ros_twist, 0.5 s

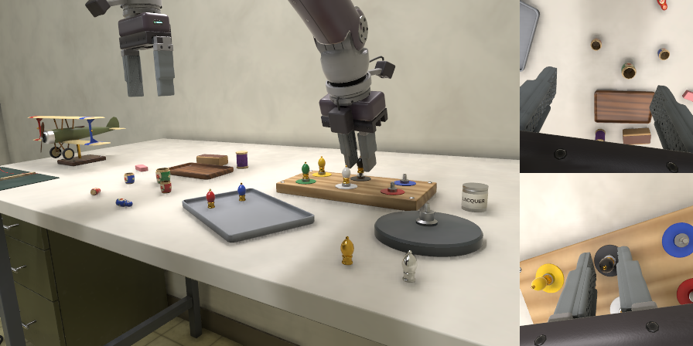R 710 -58 52, 38 7 -92, 2 -100 -7, 24. L 485 234 188, 0 0 -100, 0 100 0, 94. Camera 103 -427 188, 68 70 -21, 71 -71 -4

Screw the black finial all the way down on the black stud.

right_twist: {linear: {x: 0.000, y: 0.000, z: -0.001}, angular: {x: 0.61, y: 0.12, z: -1.48}}
right_gripper: {position: 0.000}
left_twist: {linear: {x: 0.000, y: 0.000, z: 0.000}, angular: {x: 0.00, y: 0.00, z: 0.00}}
left_gripper: {position: 0.094}
